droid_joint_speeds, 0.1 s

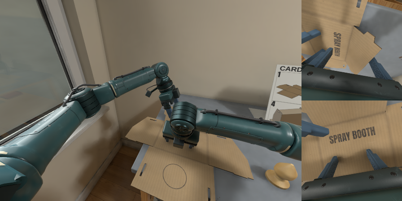R joints 86 10 -88 103 63 -92 91, 447 35 18, 40 0 -92, 1 -100 0, 80. L joints 83 25 -72 68 100 -86 132, 565 73 67, -4 -44 -90, 100 -2 -3, 102. Torso joints 248. Base. Camera 112 31 399, 80 30 -52, 35 -94 0

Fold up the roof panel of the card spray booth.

[0.00, 0.00, 0.00, 0.00, 0.00, 0.00, 0.00, 0.27, -0.02, 0.10, 0.00, 0.23, -0.11, 0.13, 0.04, 0.35, 0.001, 0.000, 0.000, 0.00]
